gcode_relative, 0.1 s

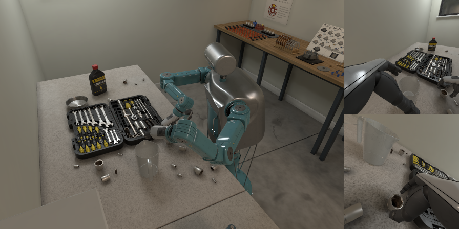R 450 117 900, 0 17 -99, 100 0 0, 35, tips 15 12 124, 15 81 125, 6 43 74. L 521 395 1143, -21 -58 -79, -94 34 0, 96, tips 15 12 123, 21 -106 124, 4 -106 125. Base. Camera 628 1178 1807, -15 -80 -57, -98 18 1

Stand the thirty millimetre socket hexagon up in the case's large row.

T1 G91 G1 X-0.4 Y0.5 Z-2.2 A0.0 B0.0 C0.0 S35.4
